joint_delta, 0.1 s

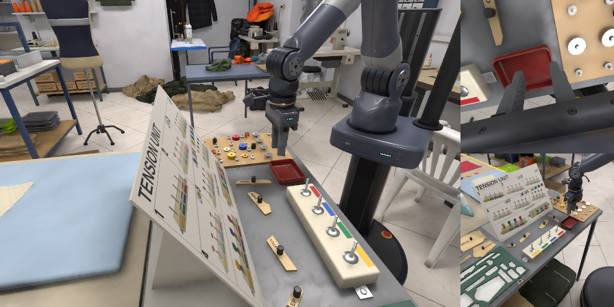R joints 18 35 93 1 53 18, 472 -132 78, 0 1 -100, -59 -80 -1, 34. Torso joints 520. Base. Camera 1023 185 419, -64 -58 -50, -66 75 -2

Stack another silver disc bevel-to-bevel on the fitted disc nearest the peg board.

R545506522495474456500 B500500500
